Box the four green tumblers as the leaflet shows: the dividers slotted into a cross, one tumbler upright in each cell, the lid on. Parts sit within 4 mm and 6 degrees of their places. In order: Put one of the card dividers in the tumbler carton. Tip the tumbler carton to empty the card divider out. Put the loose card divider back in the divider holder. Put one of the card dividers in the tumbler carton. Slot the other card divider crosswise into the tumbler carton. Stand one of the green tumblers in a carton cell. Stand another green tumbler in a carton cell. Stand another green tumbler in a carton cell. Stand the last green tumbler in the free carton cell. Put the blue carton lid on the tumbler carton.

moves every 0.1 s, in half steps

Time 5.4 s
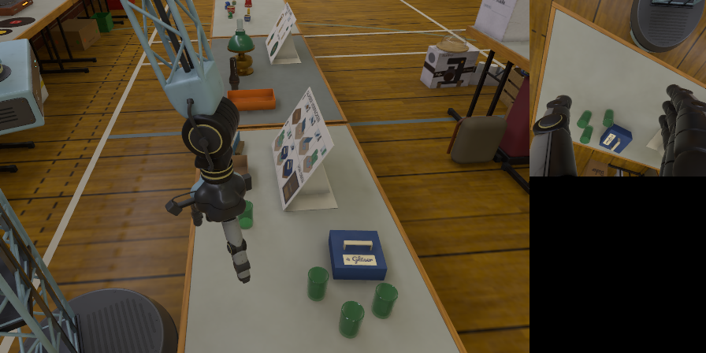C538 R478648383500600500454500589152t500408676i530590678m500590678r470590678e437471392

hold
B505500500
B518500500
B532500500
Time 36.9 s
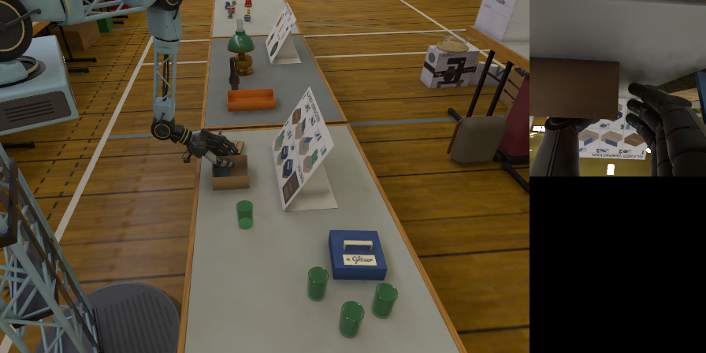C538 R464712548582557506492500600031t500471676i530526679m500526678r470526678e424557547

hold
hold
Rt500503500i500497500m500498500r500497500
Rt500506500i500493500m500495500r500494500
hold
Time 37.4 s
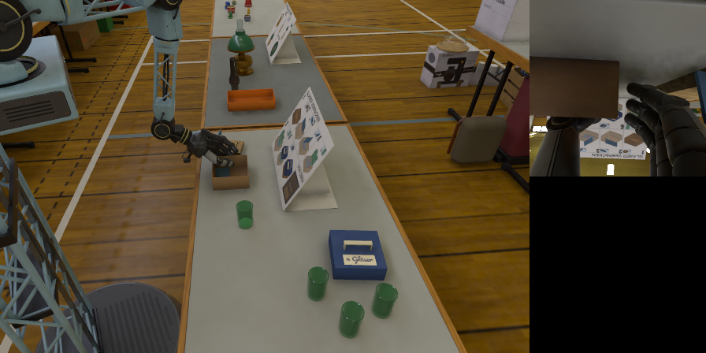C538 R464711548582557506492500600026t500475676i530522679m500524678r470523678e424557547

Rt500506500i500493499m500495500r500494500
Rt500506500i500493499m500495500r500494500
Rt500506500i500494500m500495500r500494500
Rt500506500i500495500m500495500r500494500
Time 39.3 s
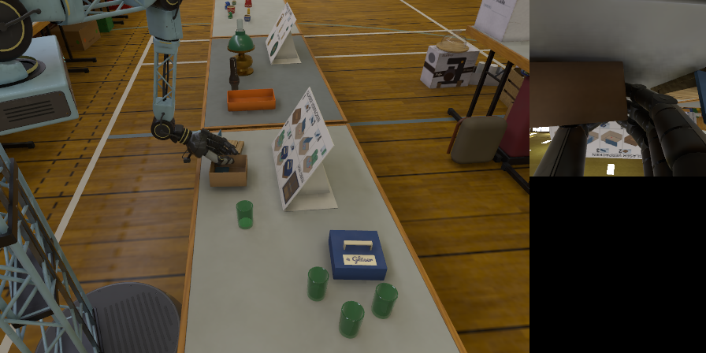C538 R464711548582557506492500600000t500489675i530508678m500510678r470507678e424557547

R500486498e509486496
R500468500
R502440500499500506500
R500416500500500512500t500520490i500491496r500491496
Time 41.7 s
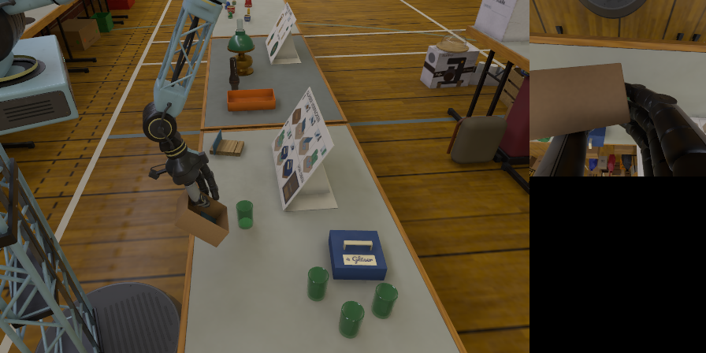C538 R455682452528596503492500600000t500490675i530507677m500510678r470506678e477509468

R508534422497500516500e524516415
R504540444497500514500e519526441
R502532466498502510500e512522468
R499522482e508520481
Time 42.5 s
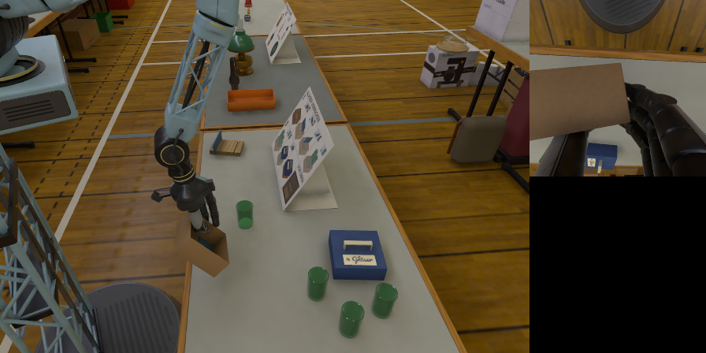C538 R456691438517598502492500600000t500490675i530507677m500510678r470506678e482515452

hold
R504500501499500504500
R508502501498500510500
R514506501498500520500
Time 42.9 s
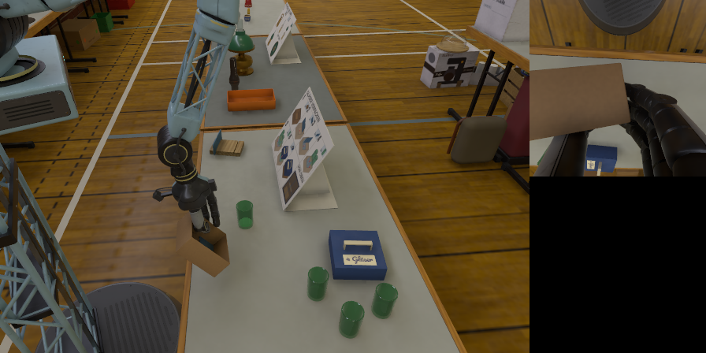C538 R456691438514599501492500600000t500490675i530507677m500510678r470506678e482514452

R518510501496500530500
R520512500497500536500
R524512500497500538500
R525512499497500538500
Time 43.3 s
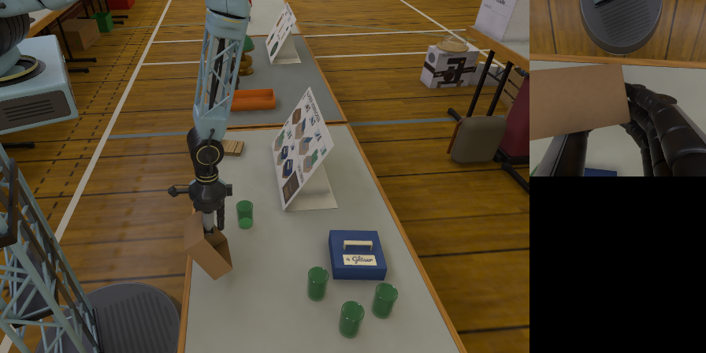C538 R460694438491600499492500600000t500490675i530507677m500510678r470506678e481510444

R524512500497500538500
R524514502497500538500
R524514502497500540500
R524514500497500540500i500491496m500486493
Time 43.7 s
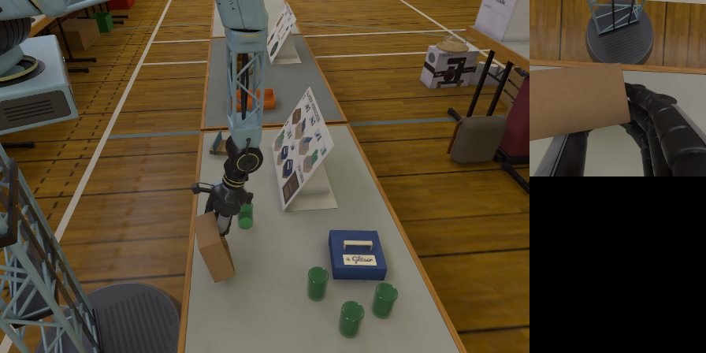C538 R464697438463593497492500600000t500490675i530507677m500510678r470506678e484517434

R524514500497500538500
R524514502497502538500
R524514502497502538500
R526516503497500538500
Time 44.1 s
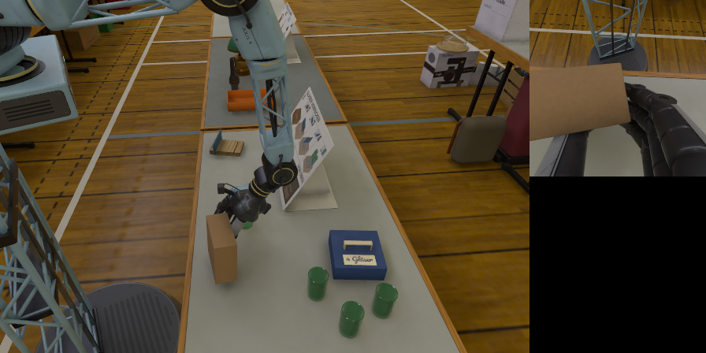C538 R468699439442581495492500600000t500490675i530507677m500510678r470506678e487532430

R524516502497500538500
R524516502497500538500
R524516502497500538500
R524516502497500538500
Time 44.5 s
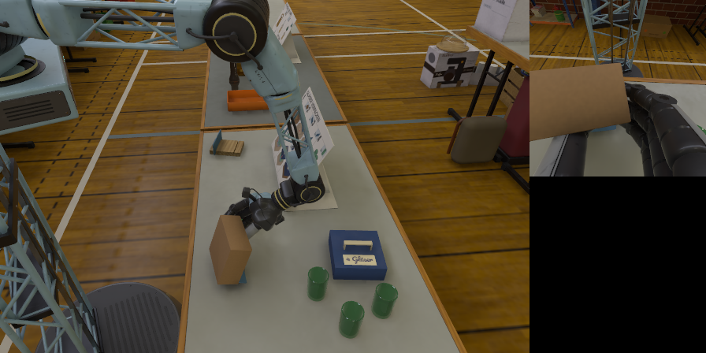C538 R473701439421562494492500600000t500490675i530507677m500510678r470506678e488553431

R522516502497500536500
R520516502497500536500
R518514501496500534500
R512512500498498524500
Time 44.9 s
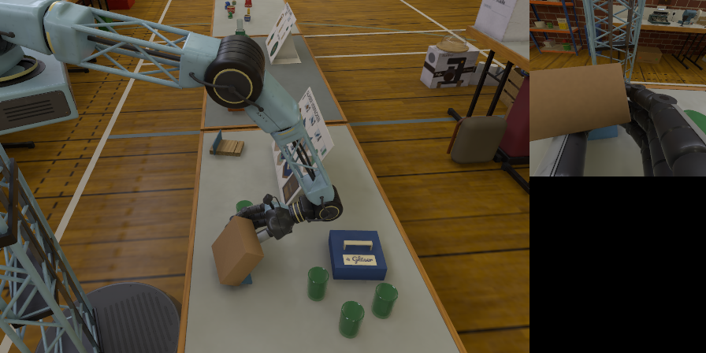C538 R479703440407536493493500600000t500490675i530507677m500510678r470506678e485579434

R506508499499498516500
R502504500
hold
Rt500519490i500492497r500491496
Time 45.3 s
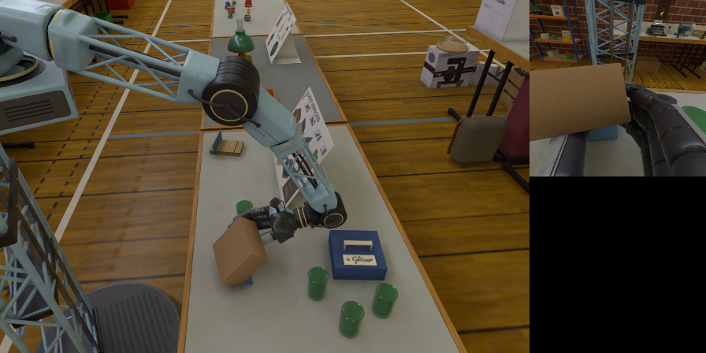C538 R480704440405529493492500600000t500490675i530507677m500510678r470506678e482587436

Rt500515493i500495499m500489495r500494498
hold
Ri500495498r500494497
R500498500
R500486500
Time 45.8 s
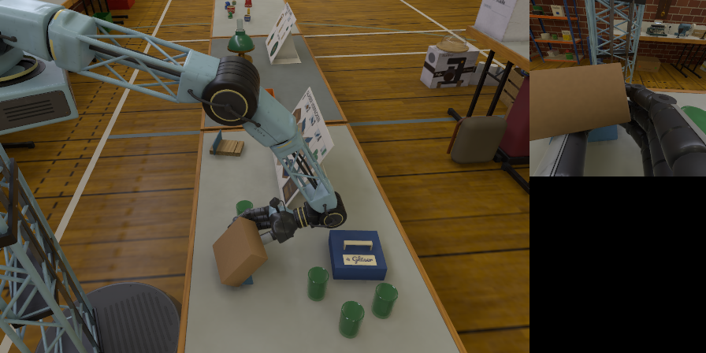C538 R480704440405529492492500600000t500490676i530507678m500510678r470506678e483587436

R498474500
R494464499500500492500t500516492i500494497m500488494r500493497
R488460500501500484500t500515493i500494498
R486466499503500474500t500516492
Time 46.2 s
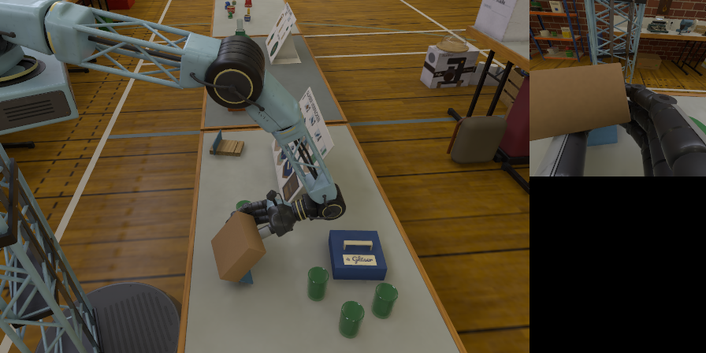C538 R479699439406533492492500600000t500490676i530507678m500510678r470507677e486574434

R484478499502500466500t500518491i500493498m500486494r500492497
R482482499503502464500t500520489i500491496m500485493r500490496
R480484498503502462500t500522489
R478486498503500462500e497386493
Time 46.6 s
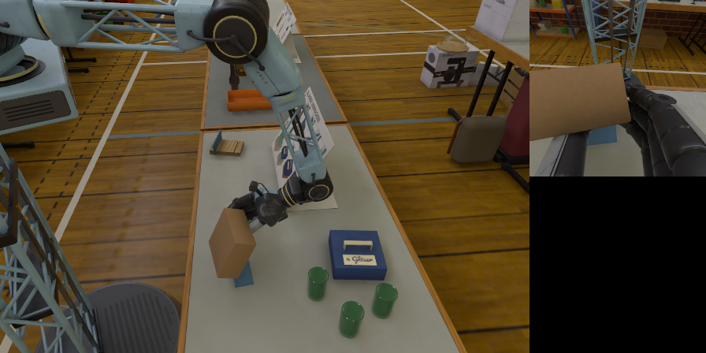C538 R474695439418557494492500600000t500490675i530507678m500510678r470506677e488548431

R478486498503500462500t500521489e493392497
R478486498503500464500e489400496
R478484498503500464500e486408499
R478486498503500462500
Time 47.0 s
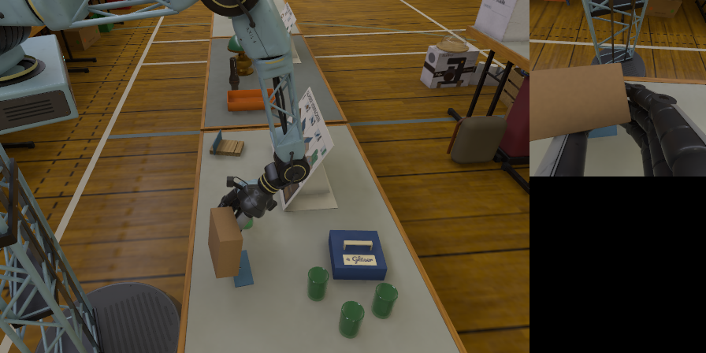C538 R470692439436577495492500600000t500490675i530507678m500510678r470506678e486528431

R478486500503500462500
R476486498503500464500
R476488498503500464500
R476488500503500464500
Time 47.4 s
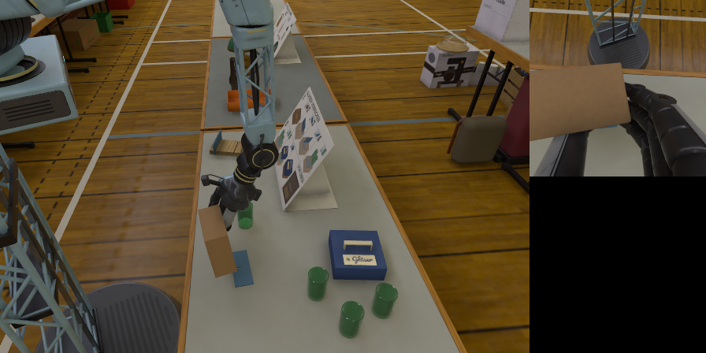C538 R466691438456590496492500600000t500490675i530507678m500510678r470506678e482512433

R476488500503500464500
R476488500503500462500
R476490498503500462500
R476490498503500464500
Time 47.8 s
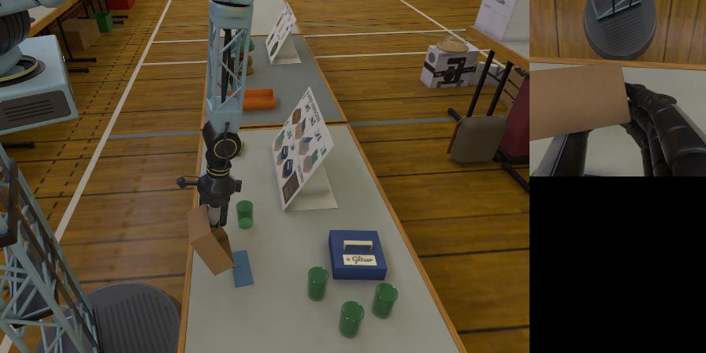C538 R461688438486599499492500600000t500490675i530507678m500510678r470506678e479504441

R476492498503500464500
R478492498502500466500m500484492
R480494498502500470500
R484496497500500476500
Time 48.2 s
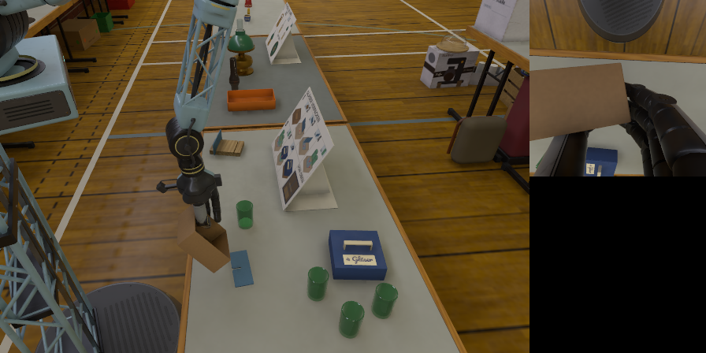C538 R457686438510599501493500600000t500490675i530507678m500510678r470506678e479506452

R490498498501500484500e506522513
Re504510503
hold
hold
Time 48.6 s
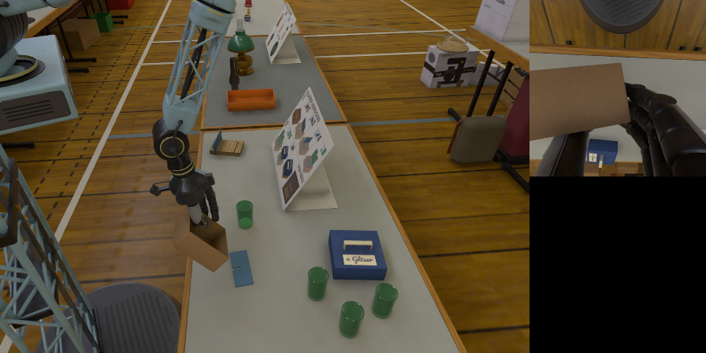C538 R456686438517598502493500600000t500490675i530507678m500510678r470506678e480509454

R500500500498500500500
hold
hold
R497502514500500498500
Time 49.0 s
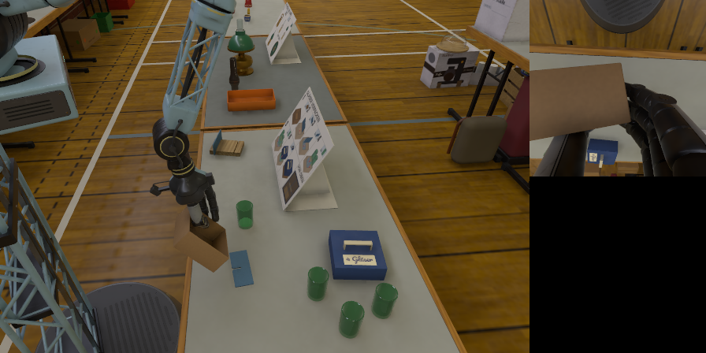C538 R456686438517598501493500600000t500490675i530507678m500510678r470506678e480509455

R494504531501500494500
R491506561500500488500e496524566
R488508585501500484500e488534595
R487512601502500480500e479544622
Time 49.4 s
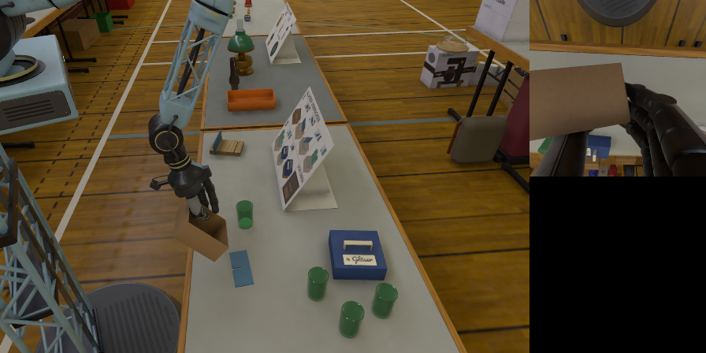C538 R455687449525597502493500600000t500490675i530507678m500510678r470506678e479514468

R486512607500500478500e470546629
R485512611500500478500e462544627
R487512612502500478500
R491514612502500478500
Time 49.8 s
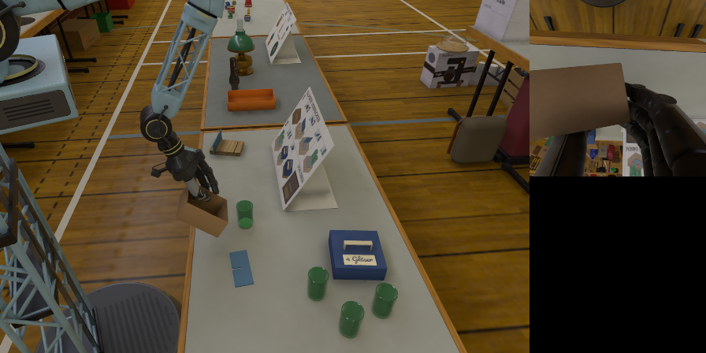C538 R452690473539592503493500600000t500490675i530507678m500510678r470506677e471523494

R495514611502498478500
R497514611502498478500e438530600
R504514611502500478500e436530590
R510514610502500478500e436526584
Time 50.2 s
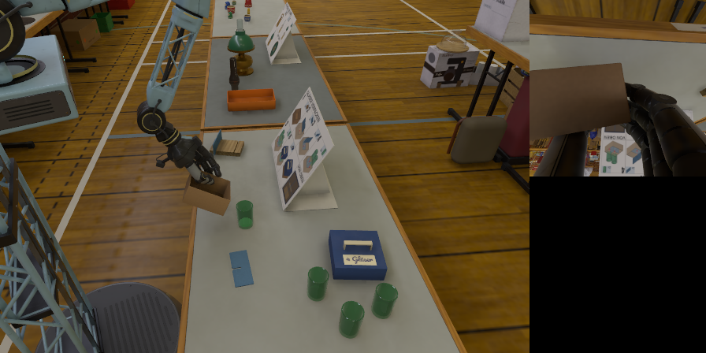C538 R453692494552586504492500600000t500490675i530507678m500510678r470506677e458529516

R514514610502500478500e435524577
R520514610502500478500e439528566
R522514608502500478500e442530558
R527514607502500478500e443530554
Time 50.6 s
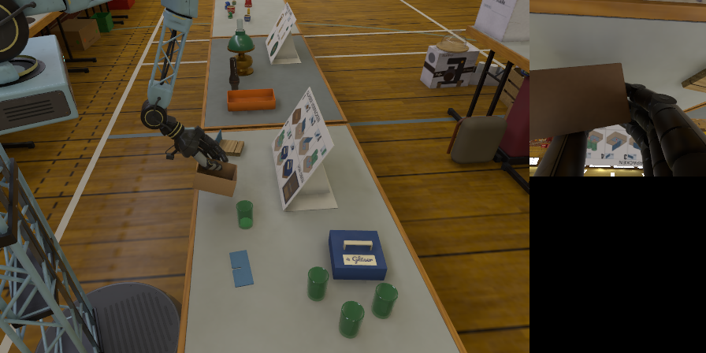C538 R457696520566575505493500600000t500490675i530507678m500510678r470506677e445534530

R527516605500500478500e446536549
R522526598502500478500e449552545
R518536587502498480500e450564541
R514544568501498482500e459566533
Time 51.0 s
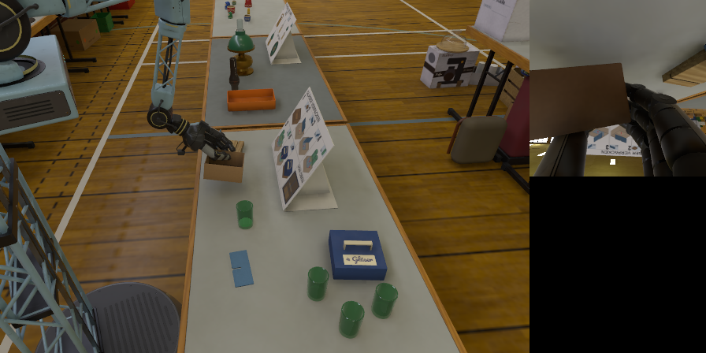C538 R463701541577564505493500600000t500490675i530507678m500510678r470506677e434544540

R507542548501500486500
R503532527502500490500
R500524512
R501510506502498498500
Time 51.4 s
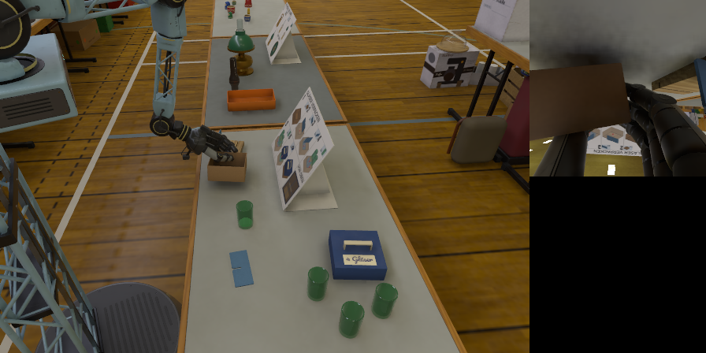C538 R464708548582558505493501600000t500490675i530507678m500510678r470506677e429555544

hold
hold
hold
R502506498
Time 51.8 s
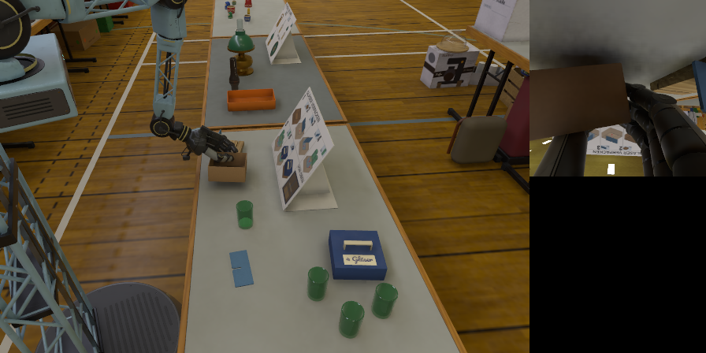C538 R464709548582557506492500600000t500490675i530507678m500510678r470506677e429555544

R502512498
R500514500
R498512500
hold
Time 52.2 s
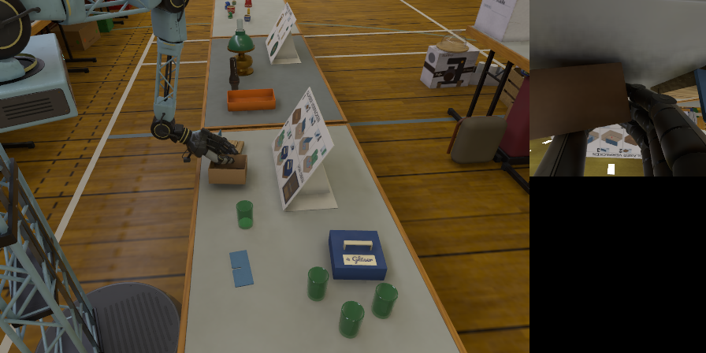C538 R464711548582557506492500600000t500490675i530507678m500510678r470506677e429558544

Rm500483491r500491497
hold
hold
Rt500511495i500495498m500491496r500496498
Rt500501500i500499500m500500501r500500499
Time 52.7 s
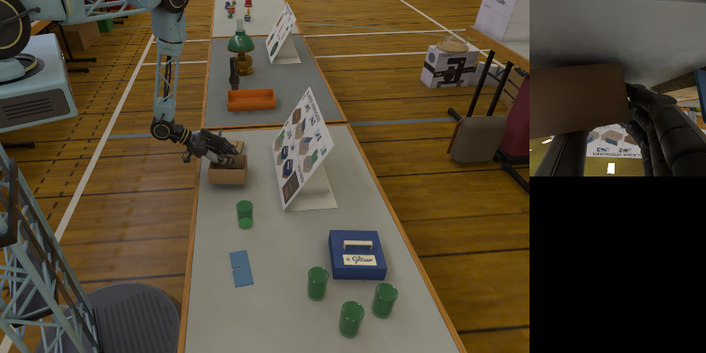C538 R464711548582557506492500600000t500490676i530507678m500511678r470506678e428558544

Rt500499500i500501500m500501500r500501500
R502502500r500501500
Rt500499499i500501499m500500499r500501500
Rm500501499r500502500
Rt500495499i500506499m500505499r500506500
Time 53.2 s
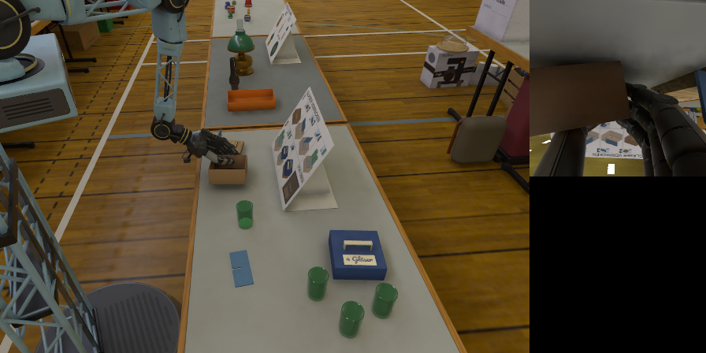C538 R464711548582557506492500600002t500488676i530509678m500512678r470507677e428558544

Rt500491500i500510500m500510500r500513501
Rt500488500i500512500m500512500r500518501
Rt500488501i500512501m500512501r500520501
Rm500507500r500509500
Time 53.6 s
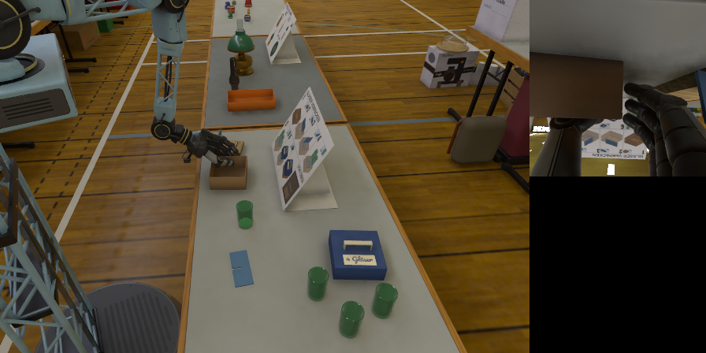C538 R464712548582557506492500600024t500477676i530520678m500524678r470524678e429558544

Ri500505500m500503500r500502500
Rm500499500
hold
hold
hold
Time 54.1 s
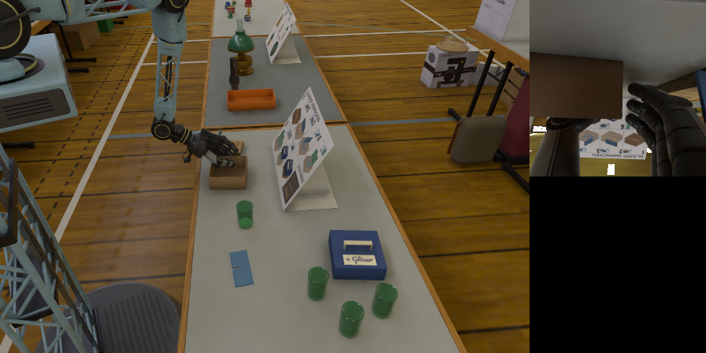C538 R464711548582557506492500600030t500473676i530525678m500526678r470526678e429558544

R500492498
R500480498
R500462500
R500446500
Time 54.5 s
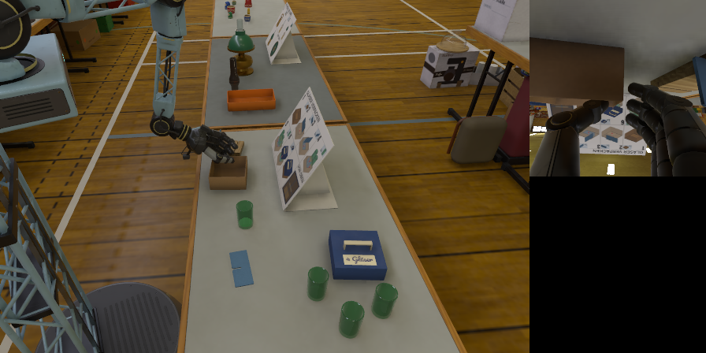C538 R464706548582557506492500600030t500473676i530525678m500526678r470526678e429554544

R500438500
R500440500e505446495
R500456500e507458493
R500474500
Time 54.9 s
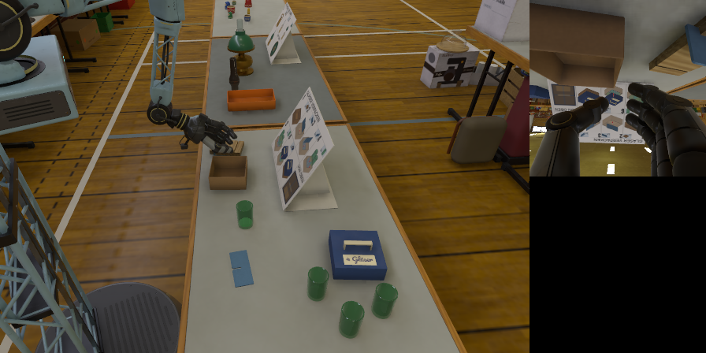C538 R464695548581558506492500600030t500473676i530525678m500526678r470526678e430542543

R502488500
R500496500
hold
hold
R502498488500504502500t500498499i500502500m500502500r500501500
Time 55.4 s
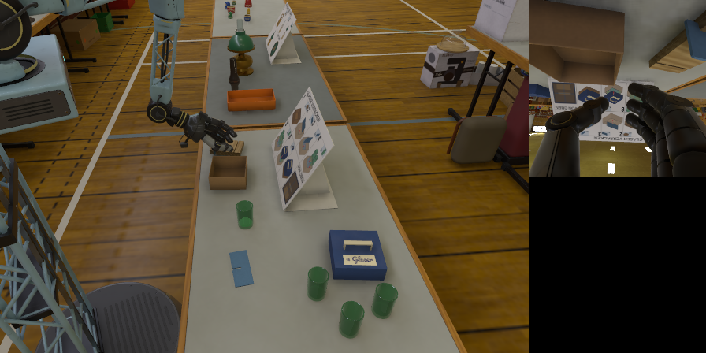C538 R464694548582558506493500600030t500473676i530525678m500526678r470526678e430541543

R505498474499510506500t500495499i500505500m500505500r500505500
R507496450500518510500t500491500i500509500m500508500r500508500
R509494430501524514500t500489500i500511500m500511500r500510500
R511492419501530518500t500488500i500511500m500511500r500511500e560464450
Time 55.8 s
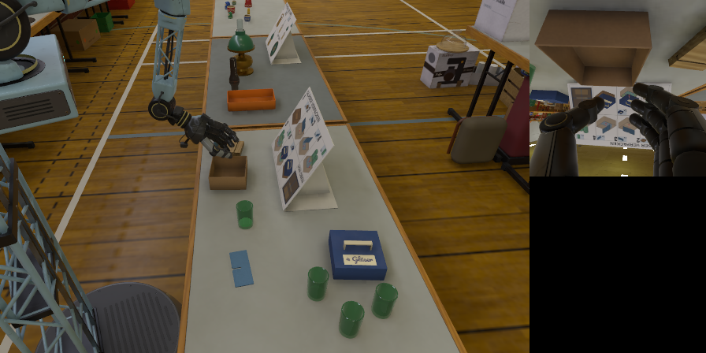C538 R465693538578563497504500600044t500466676i530533678m500533678r470533678e436537539

R512492415502532521500e566460441
R515492411502534521500t500495500e567458435
R515490411504534521500
R513492411506534521500
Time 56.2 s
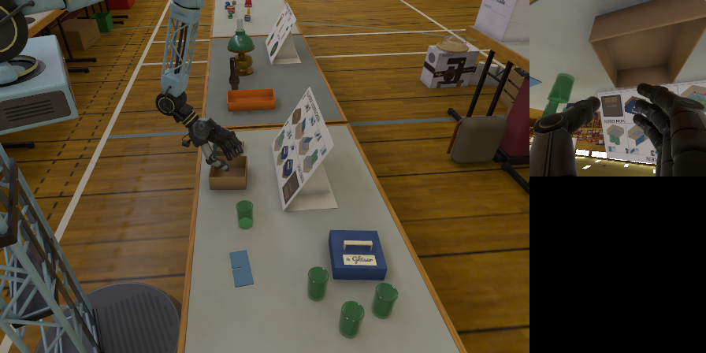C538 R467692517563575480531499595059t500458676i530540678m500540678r470541678e449529526

R513492411507534520500
R513492409507534520500e563464414
R515490409508534520500e563462404
R515492407511534518500e560464399
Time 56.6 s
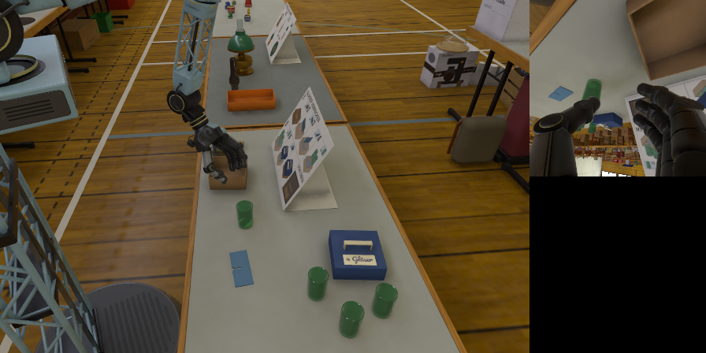C538 R470690498546584471553500585059t500458676i530540678m500540678r470541678e462521508

R515492407511534518500e554466396
R513492409513532517500
R515492409513532517500
R513492407514534515500
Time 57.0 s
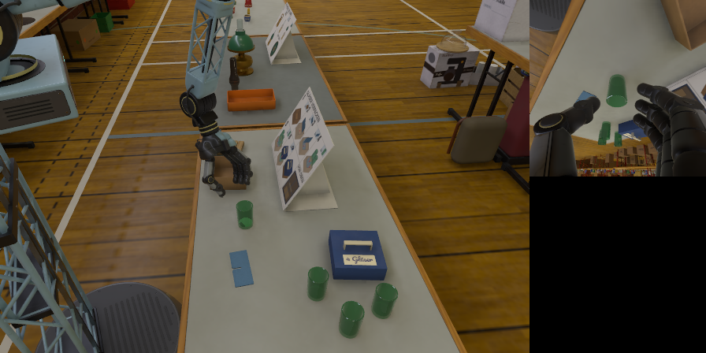C538 R472689478529591470572500569060t500458676i530540678m500540678r470541678e473514486

R515492409515534515500e533470376
R513492407516534513500e531472365
R514492405518532512500e520474370
R513492407518532512500e512474372
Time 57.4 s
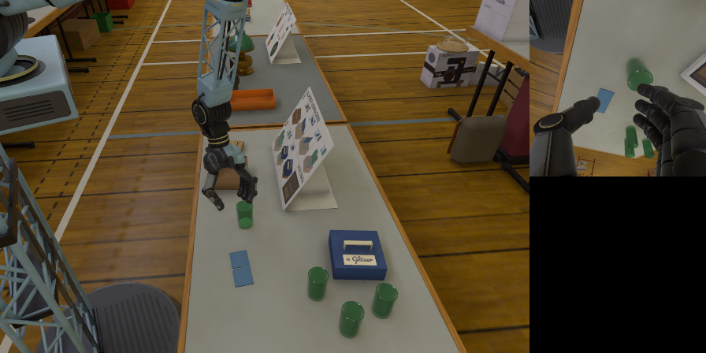C538 R474687461515596476585500552060t500458676i530540678m500540678r470541678e479508459

R511494407518532512500
R514492405519534508500
R514494405519534508500
R511494410519532506500e487484375
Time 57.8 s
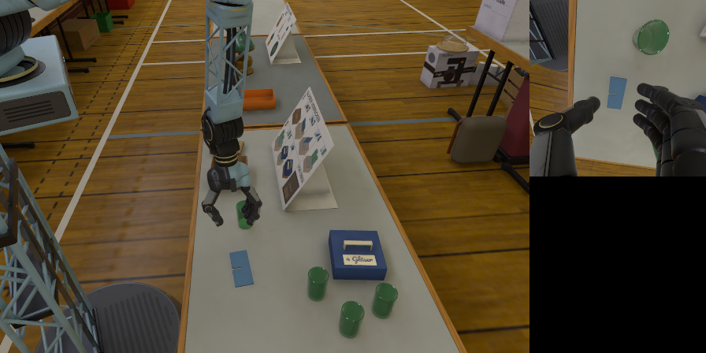C538 R477686439503599488596500527060t500458676i530540678m500540678r470541678e479503433

R510494416518528503500e482488377
R507494428516524503500e482490401
R507496442514520503500e483492428
R505498464508514501500e488496455
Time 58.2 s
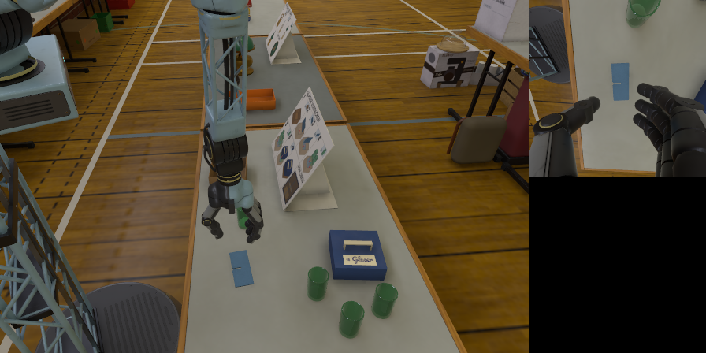C538 R478685426500600498599500511060t500458676i530540678m500540678r470541678e475501412

R502498478504508501500e491498472
R502498490
R501500496
R500500500500500500500
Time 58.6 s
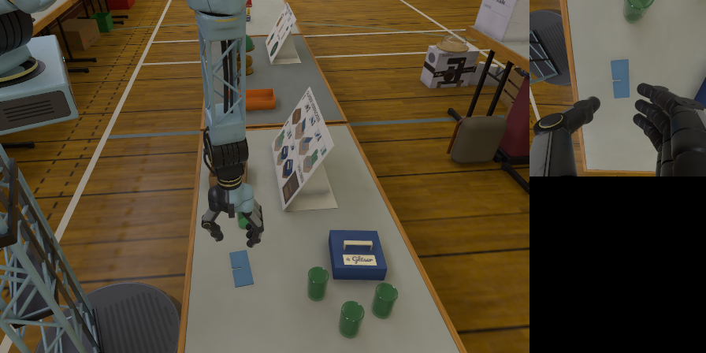C538 R478685423500600500600500508060t500458676i530540678m500540678r470541678e474501408

hold
Ri500501500
Rt500492503i500513503m500507502r500513503
Rt500476505i500535503m500523504r500535503
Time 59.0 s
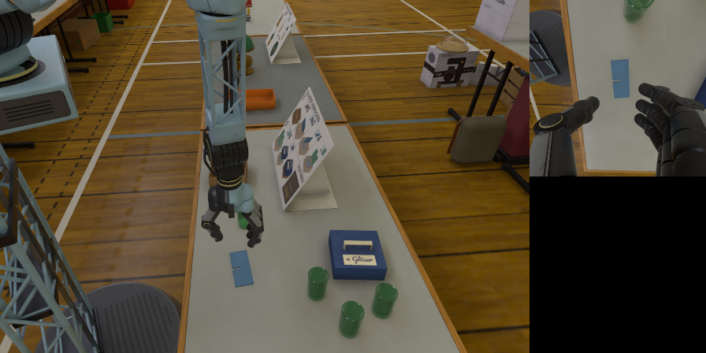C538 R478685423500600500600500508067t500454677i530547680m500544679r470547680e474501408

Rt500460503i500558495m500535503r500559493
Rt500458498i500567479m500542498r500560484
Ri500549477m500530496r500542483
Ri500526484r500524487
